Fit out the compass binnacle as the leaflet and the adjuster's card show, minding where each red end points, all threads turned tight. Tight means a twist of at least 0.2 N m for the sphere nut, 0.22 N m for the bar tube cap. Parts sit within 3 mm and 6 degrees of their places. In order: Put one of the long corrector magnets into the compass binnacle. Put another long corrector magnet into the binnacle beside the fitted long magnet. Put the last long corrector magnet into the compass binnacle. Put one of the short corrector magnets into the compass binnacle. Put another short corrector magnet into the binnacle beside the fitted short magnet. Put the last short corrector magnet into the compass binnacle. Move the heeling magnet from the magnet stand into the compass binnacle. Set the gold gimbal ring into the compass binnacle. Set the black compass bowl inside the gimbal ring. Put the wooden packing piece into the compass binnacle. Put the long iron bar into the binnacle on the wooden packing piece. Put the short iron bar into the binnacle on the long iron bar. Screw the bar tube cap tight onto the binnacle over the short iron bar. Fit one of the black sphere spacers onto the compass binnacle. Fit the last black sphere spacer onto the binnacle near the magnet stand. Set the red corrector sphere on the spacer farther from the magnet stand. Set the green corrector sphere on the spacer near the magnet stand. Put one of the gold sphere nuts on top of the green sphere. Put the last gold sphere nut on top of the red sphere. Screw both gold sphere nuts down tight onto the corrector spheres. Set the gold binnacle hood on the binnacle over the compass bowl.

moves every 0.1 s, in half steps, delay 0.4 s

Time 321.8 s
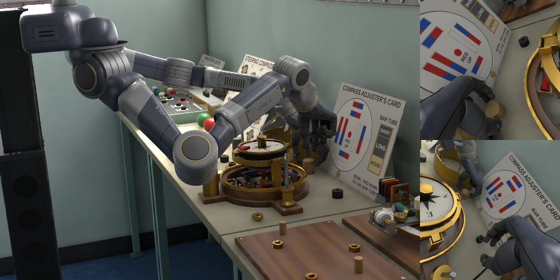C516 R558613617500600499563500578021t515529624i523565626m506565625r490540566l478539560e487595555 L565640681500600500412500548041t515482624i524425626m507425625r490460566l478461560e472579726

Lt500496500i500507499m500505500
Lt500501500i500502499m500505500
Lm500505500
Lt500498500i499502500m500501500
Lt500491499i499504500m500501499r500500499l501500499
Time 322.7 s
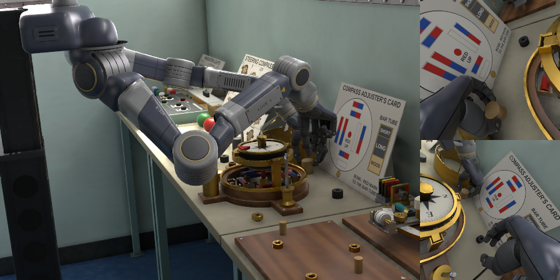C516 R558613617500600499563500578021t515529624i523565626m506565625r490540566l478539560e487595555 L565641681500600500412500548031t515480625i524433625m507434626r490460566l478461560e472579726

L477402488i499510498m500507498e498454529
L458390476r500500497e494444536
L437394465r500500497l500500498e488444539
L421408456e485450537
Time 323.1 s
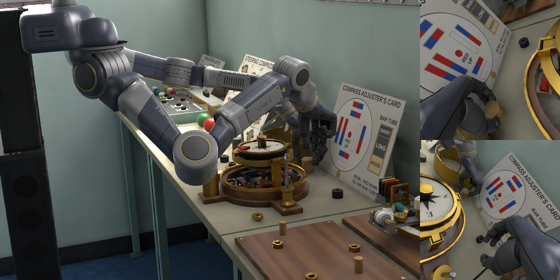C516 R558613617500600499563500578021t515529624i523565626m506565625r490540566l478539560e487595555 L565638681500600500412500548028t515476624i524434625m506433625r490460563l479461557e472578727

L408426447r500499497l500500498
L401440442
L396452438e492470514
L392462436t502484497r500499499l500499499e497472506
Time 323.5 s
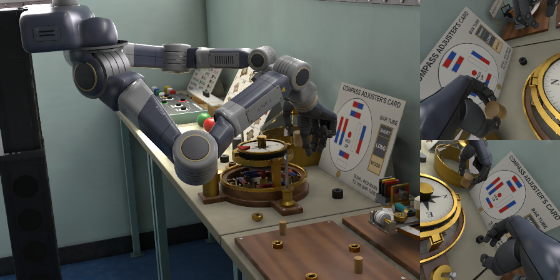C516 R558613617500600499563500578021t515529624i523565626m506565625r490540566l478539560e487596555 L559618677500600500412500548028t515477624i524434626m506433625r490460561l479461555e470566735

L389470433e504476495
L389476433e511480487
L389486433r499499499l500499499e517482478
L390500435e523488468
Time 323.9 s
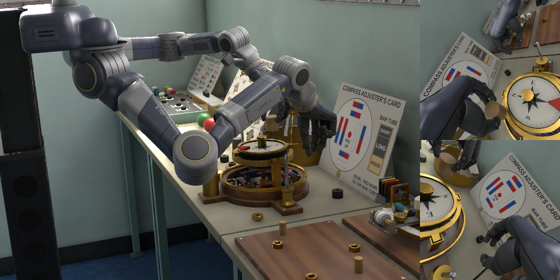C516 R558613617500600499563500578021t515529624i523565626m506565625r490540566l478539560e487595555 L536602664501600500412500547028t515477624i524434626m506433625r490459557l479461552e467558741

L400524441e526498461
L416546452e525512460
L448554471
L476550486
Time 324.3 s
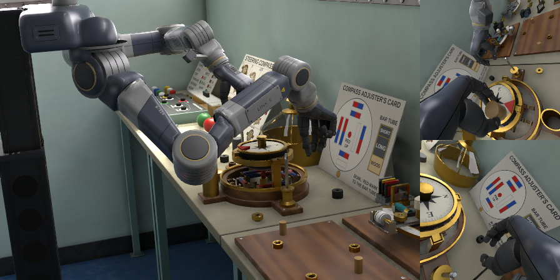C516 R558613617500600499562500578021t515529624i523565626m506565625r490540566l478539560e487595555 L511597649500600500412500548028t515477625i524434626m506433625r490459557l478459551e469553738

L489530497
L497508502
hold
hold
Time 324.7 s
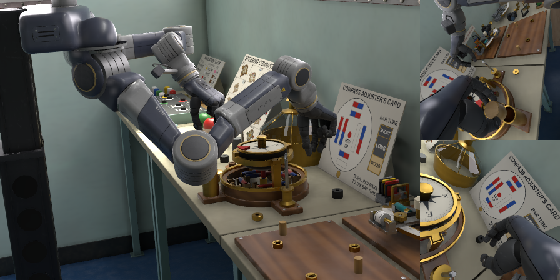C516 R558613617500600500563500578021t515529624i523565626m506565625r490540566l478539560e487595555 L494605639500600500412500547028t515477625i524434626m506433625r490458556l478459551e474555731

Lt503484496i498510497m500506498r500499499l500499500
hold
hold
L499500503
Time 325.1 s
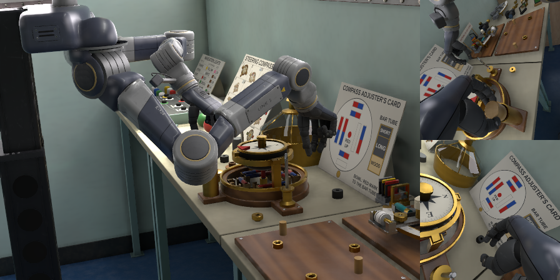C516 R558613617500600499563500578021t515529624i523565626m506565625r490540566l478539560e487595555 L493609638500600500412500548028t515477625i524434626m506433625r490458556l478459551e474558730

hold
hold
hold
L497502499501500497500
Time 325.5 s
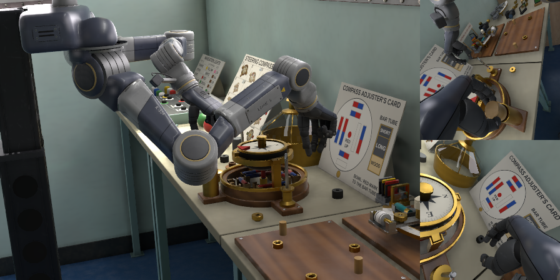C516 R558613617500600499563500578021t515529624i523565626m506565625r490540566l478539560e487595555 L493609638500600500412500548028t515477625i524434626m507434625r490457556l478458551e474558730

L496508498500500496500
L495516499
L497524502
L498530501
L497530502e498512501
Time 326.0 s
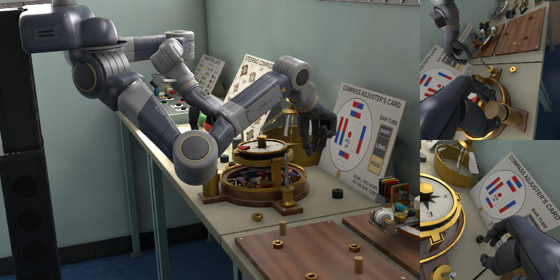C516 R558613617500600499563500578021t515529624i523565626m506565625r490540566l478539560e487595555 L494610638501600500412501548028t515477625i524434626m507434625r490457556l478458551e474558730

L497518502
hold
hold
L496498500
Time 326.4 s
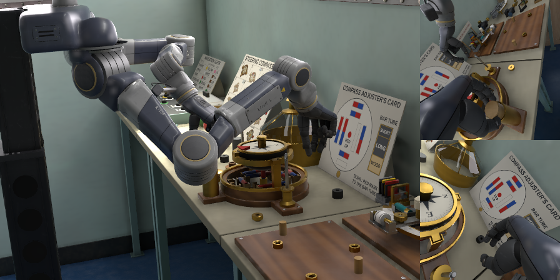C516 R558613617500600499563500578021t515529624i523565626m506565625r490540566l478539560e487595555 L494615638501600500412501548028t515477625i524434626m507433625r490457556l478458551e474561730

Lt501489498i499508498m500504499
Lt500496499i499503499m500502499
L497496502t500501500i500499500m500499500
Lt500502500i500498500m500498500
